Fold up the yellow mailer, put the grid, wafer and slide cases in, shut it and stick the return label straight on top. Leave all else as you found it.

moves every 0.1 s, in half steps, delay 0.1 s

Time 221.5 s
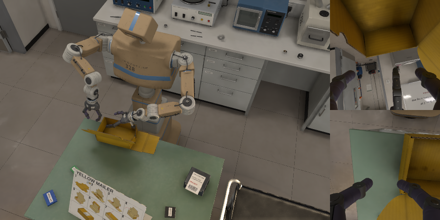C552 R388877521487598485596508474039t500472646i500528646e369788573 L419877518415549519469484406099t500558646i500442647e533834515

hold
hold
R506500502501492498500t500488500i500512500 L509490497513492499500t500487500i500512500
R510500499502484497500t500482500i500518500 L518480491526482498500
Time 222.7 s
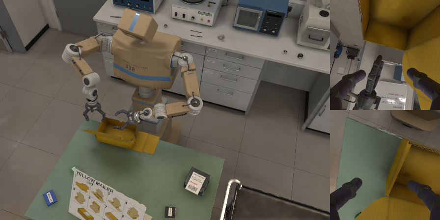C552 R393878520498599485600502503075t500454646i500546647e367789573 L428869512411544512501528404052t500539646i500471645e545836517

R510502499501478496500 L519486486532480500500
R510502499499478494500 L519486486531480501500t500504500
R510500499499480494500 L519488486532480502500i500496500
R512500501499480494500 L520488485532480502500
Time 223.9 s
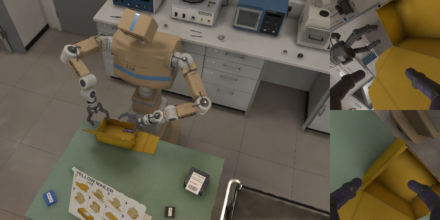C552 R400880518514598486589493544075t500454646i500546647e364792574 L439864501407536503530581450066t500542646i500459646e556840521

R510502499496480495500 L519488479533482505500
R512500501496480495500 L519486479533484505500e512496503
R512500501496480495500 L516488480533484505500
R509500501494480494500 L517486478534484506500
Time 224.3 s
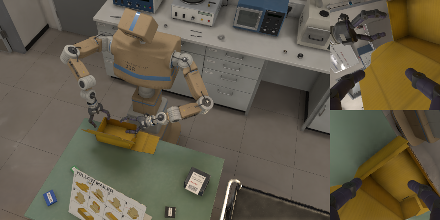C552 R403881517520597486581492558075t500454646i500546647e364792574 L443862496406533499532591475066t500542646i500459646e559841522

R510502499494480494500 L517486478534484506500
R510502499494480494500 L518486476534484506500
R512502501494480494500 L518486476534484506500
R510500499494480494500 L518486476534484506500
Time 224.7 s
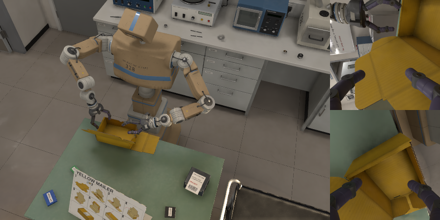C552 R405881516527595486571491570075t500454646i500546647e363794574 L447859489404529496529596505066t500542646i500459646e561842523

R510502499493480496500 L520488475534484506500
R510502499493480496500 L518490473535484509500
R511502502493480496500 L517488475533486508500
R512500501494480494500 L517490475533486508500
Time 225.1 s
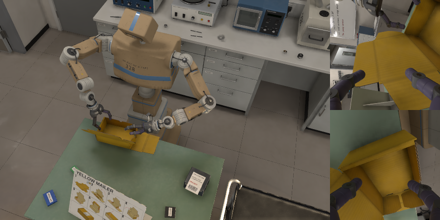C552 R408882516532594486559492580075t500454646i500546647e362795573 L451857483404526492522592532066t500542646i500459646e562843524

R510500499494480494500 L518492473535486509500
R510500499492482494500 L518494473535486509500
R509502501492482494500 L516494472535486509500
R511502502492480494500 L515494474535486509500
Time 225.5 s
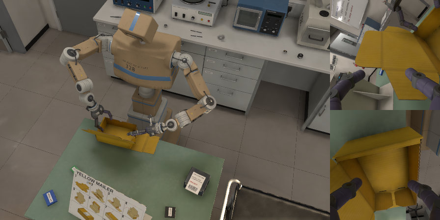C552 R410883515537592486547494588075t500454646i500546647e362796573 L454856477403523489513582556066t500542646i500459646e563844525

R510502499492480494500 L516496472535486509500
R510500499492482494500 L516496472534488511500
R510500499492482494500 L516498472534488511500
R509500501492482494500 L515498474532488510500
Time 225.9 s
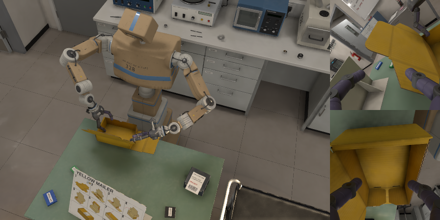C552 R413884515542590487535498594075t500454646i500546647e361798573 L458856471403520486502566575066t500542646i500459646e562845525

R506500502495488497500 L509498487520492506500
hold
hold
hold
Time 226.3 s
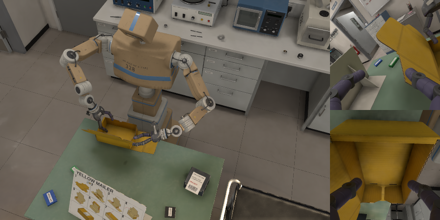C552 R414884514545588487528500596075t500454646i500546647e361799573 L460856468403518483496556583066t500542646i500459646e562846525

R498498503
hold
R497498505
R497498505
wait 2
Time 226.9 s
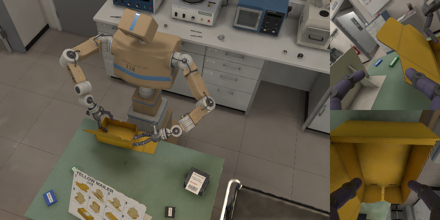C552 R413884514545588487528500596075t500454646i500546647e361799573 L459856468403518483496556583066t500542646i500459646e562846525

hold
R499532502 L474498509
R499566502 L450498517
R499584502e511552481 L435498521503498499500
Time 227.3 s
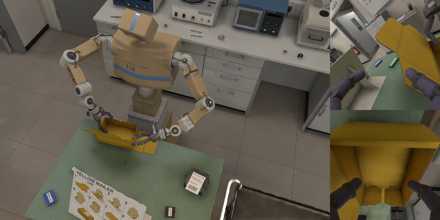C552 R413891514545588487528500596075t500454646i500546647e361803571 L455856469403518483496556583066t500542646i500459646e559847525

R501580503498498499500e511558483 L437496522501498498500
R502564504e508554488 L442498521494500498500e465502488
R501546503e504546491 L444498518487502498500
R499530502e506528492 L448500516485502497500
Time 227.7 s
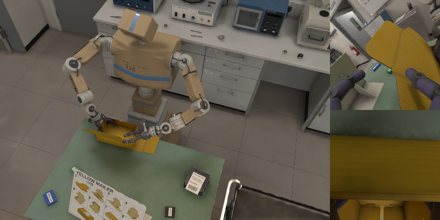C552 R414905514545588488527500596075t500454646i500546647e363813569 L443856472403518483497559581066t500542646i500459646e552848523

R499524504 L454502515483504496500
R498518506 L471498512475504495500
L488498507466506494500
Rt500499500 L499498504464506493500
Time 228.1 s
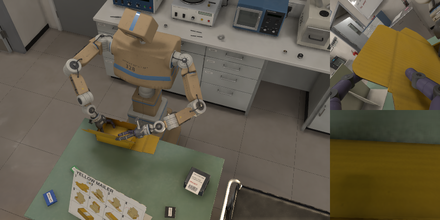C552 R414906514546588487527500596076t500454646i500546646e363814569 L436857475403519483501572569066t500542646i500459646e548848522

L502498504464506493500
Ri500499502 L503496507464508493500
L504496508462508492500
L504498508462508492500
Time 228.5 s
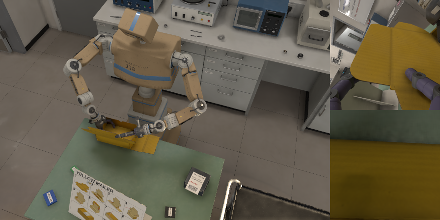C552 R414906514546588487527500596076t500454646i500547646e363814569 L437856476403519483509587548067t500542646i500458646e550847521

L504500508462508492500
Rt500498501i500499502 L502504508462508489500
L500506507460508488500
L501512506461510486500i500503501
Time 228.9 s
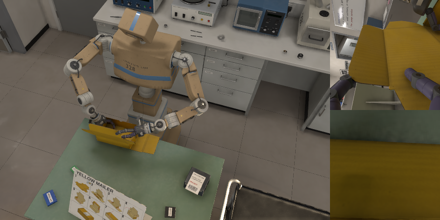C552 R414906514546588487527500596075t500454646i500546646e363814569 L437857477403520484516596524067t500540646i500456646e551845521

L499522504466512487500
L497538501478512483500t500503501i500505501
L496550499493512481500t500505501i500507500
L496554499514508483500t500507501
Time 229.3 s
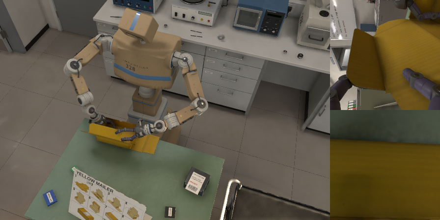C552 R414906514546588487527500596075t500454646i500546646e363814569 L438861477404526487525597508066t500537646i500454647e550844520

L494550501528502487500t500501501i500503500
Rt500497500 L497544505533498491500t500495500i500507500
L499532509528496495500t500490498i500514499
L497506508504498498500t500488497i500521498e498496499
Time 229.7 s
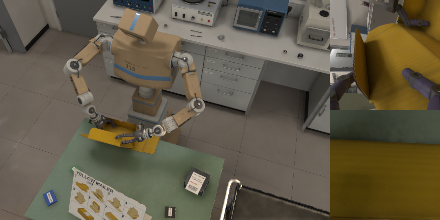C552 R414906514546588487527500596075t500454646i500546647e363814569 L438871477406534494531591526065t500534646i500452647e545843519

L499480504481502499500t500508500i500508500
Ri500498502 L506462502473502504500
L517456500478498507500i500501500
Rt500497500 L533458498495492511500
